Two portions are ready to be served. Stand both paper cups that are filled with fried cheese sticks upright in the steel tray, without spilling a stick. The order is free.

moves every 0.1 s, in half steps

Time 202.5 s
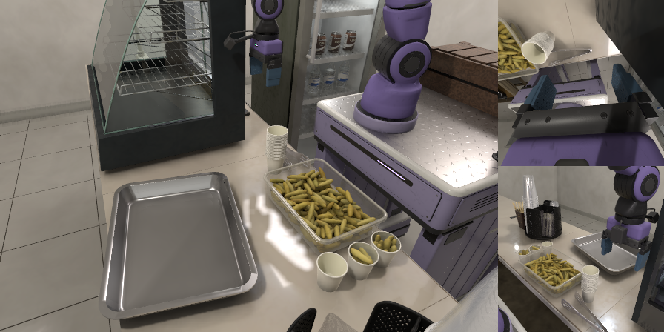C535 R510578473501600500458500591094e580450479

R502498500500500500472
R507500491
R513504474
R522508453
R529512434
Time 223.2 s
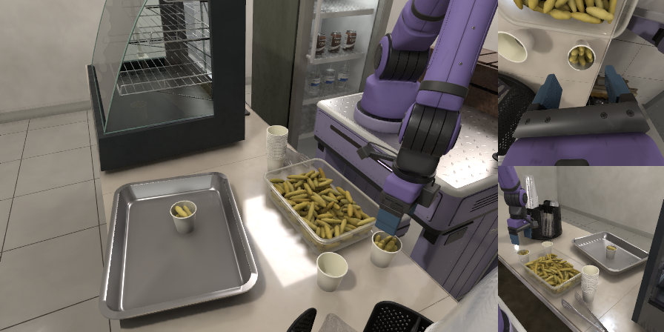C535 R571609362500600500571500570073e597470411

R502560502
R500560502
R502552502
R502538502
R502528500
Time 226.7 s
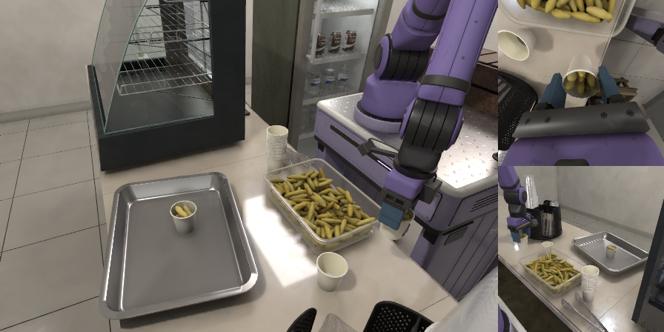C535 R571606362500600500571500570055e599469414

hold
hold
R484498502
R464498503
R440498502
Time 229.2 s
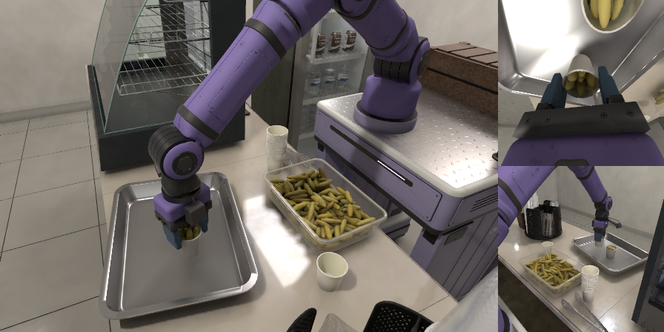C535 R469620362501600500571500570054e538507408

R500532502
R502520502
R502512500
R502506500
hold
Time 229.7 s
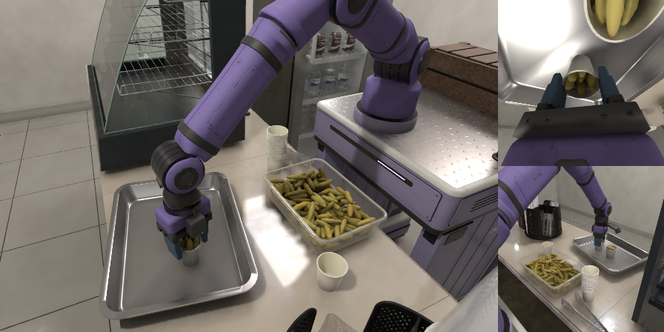C535 R468627362500600500571500570054e536511406

hold
R502500502500500500522
hold
hold
hold
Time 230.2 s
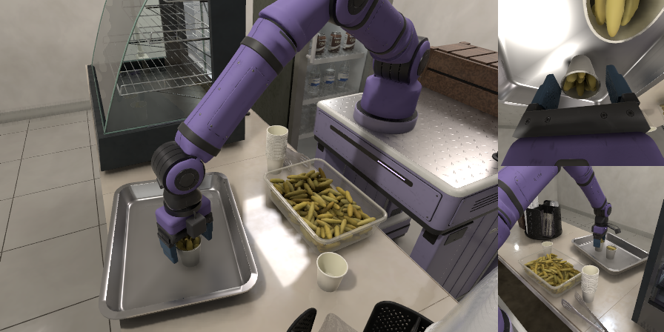C535 R468628362500600500571500570076e536511406

R500490502
R500476502
R502456502
R502440500
R502428500500500500518
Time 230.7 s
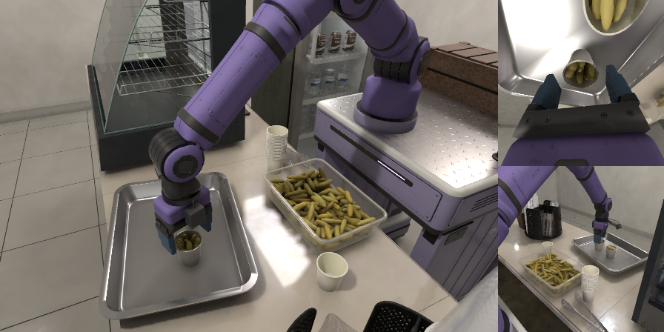C535 R468619362500600500571500570076e538506408

R502422502
R502426502
R502440500
R502452500
R502466502
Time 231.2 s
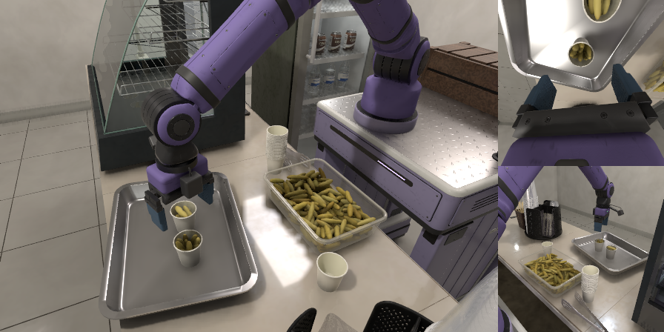C535 R468602362500600500571500570094e543497411

R502480502
R502490502
hold
hold
hold
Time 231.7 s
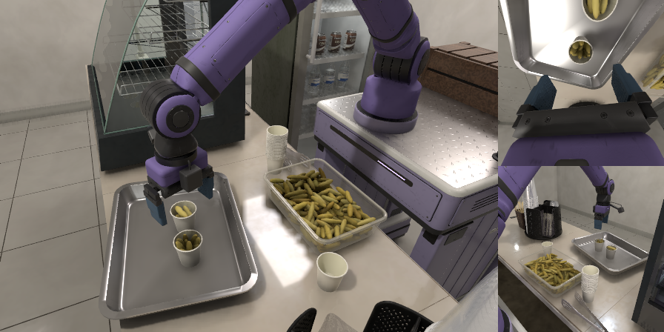C535 R468600362500600500571500570094e543496412

hold
hold
hold
hold
hold
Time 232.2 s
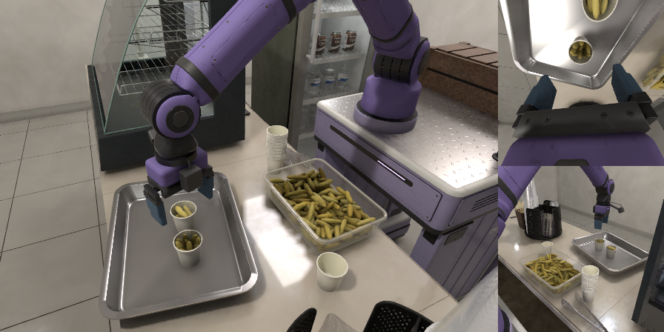C535 R468600362500600500571500570094e543496412

done
